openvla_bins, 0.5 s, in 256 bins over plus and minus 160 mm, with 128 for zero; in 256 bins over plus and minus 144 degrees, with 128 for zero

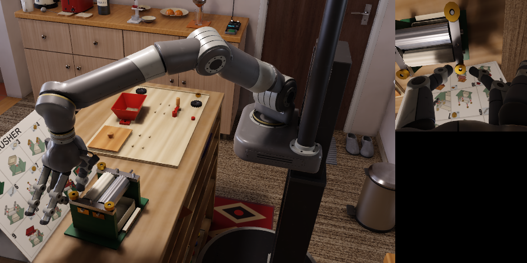R -345 165 1080, -4 85 53, -47 45 -76, 37, tips 0 -31 176, 30 125 157, 0 29 178, -30 118 163. Base. Camera 877, 4 -85 -53

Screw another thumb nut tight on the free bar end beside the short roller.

129 130 129 130 87 102 62 128 128 128 128 128 128 128 128 128 128 131 126 128 128 128
